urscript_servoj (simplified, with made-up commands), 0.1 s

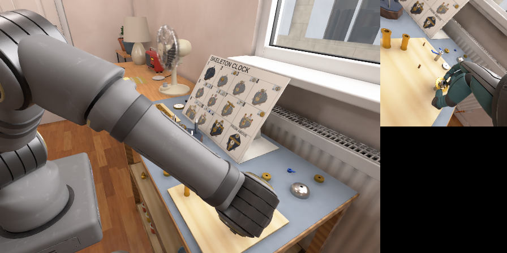R joints 58 37 16 93 38 47 -84, 458 -252 33, -4 15 -99, 97 26 0, 18, tips 14 17 90, 14 58 91, 5 37 63. Torso joints 449. Base. Camera 220 -437 428, 42 76 -50, 88 -48 1
servoj([1.0191, 0.6376, 0.2750, 1.6223, 0.6694, 0.8134, -1.4720])
rq_move(198)
set_thumb([0.014, 0.017, 0.090])
set_index([0.014, 0.058, 0.091])
set_middle([0.005, 0.037, 0.063])
set_torso([0.449])
set_base([0.000, 0.000, 0.0000])

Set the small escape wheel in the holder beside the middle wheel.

rq_move(207)
set_thumb([0.014, 0.018, 0.090])
set_index([0.014, 0.057, 0.091])
